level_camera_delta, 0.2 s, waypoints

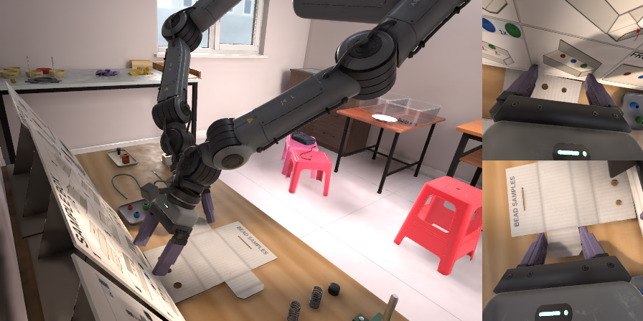R -67 463 644, 33 79 -52, -81 -4 -58, 64. L -144 450 505, -42 85 -31, -60 -1 80, 90. Base. Camera 1285, 4 41 91, 100 -9 0

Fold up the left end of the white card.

R514504510503498497493 L499505496500499500501 B500500500
